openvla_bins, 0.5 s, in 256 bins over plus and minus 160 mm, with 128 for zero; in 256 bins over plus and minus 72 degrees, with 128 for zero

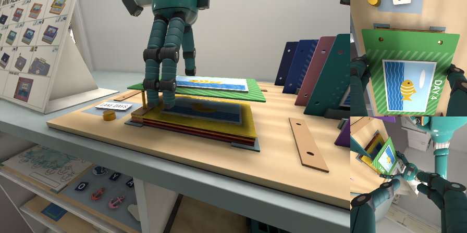R 235 -204 186, -91 40 -13, -18 -64 -75, 28, tips 0 -23 145, 12 22 146, -12 22 147. L 6 -54 244, 2 91 42, 37 -40 84, 124, tips 0 72 146, 12 -69 147, -12 -68 147. Base. Head 13 25. Camera 898, 0 -91 -42

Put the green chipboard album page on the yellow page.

128 128 128 128 128 128 57 128 128 128 128 128 128 128 128 128 128 152 139 128 128 128 219 128 128 128 128 128 128 128 128 128 128 128 128 128 128
